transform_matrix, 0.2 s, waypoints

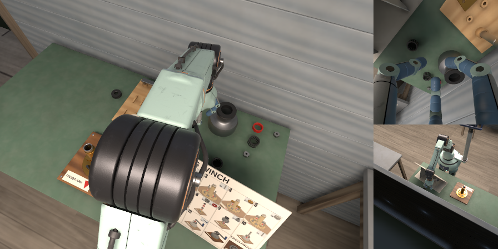R 543 59 257, 5 -6 -100, 98 18 4, 35, tips 0 -26 147, 22 13 147, -22 13 147. Base. Camera 144 -37 867, 48 18 -86, 40 -92 4
matrix: -0.178 0.983 0.049 0.543 0.982 0.180 -0.059 0.059 -0.067 0.037 -0.997 0.257; gripper: 0.035; thumb: 0.000 -0.026 0.147; index: 0.022 0.013 0.147; middle: -0.022 0.013 0.147
base: 0.000 0.000 0.000

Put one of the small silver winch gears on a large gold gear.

matrix: -0.144 0.988 0.059 0.561 0.988 0.147 -0.050 0.015 -0.058 0.051 -0.997 0.233; thumb: 0.000 -0.025 0.147
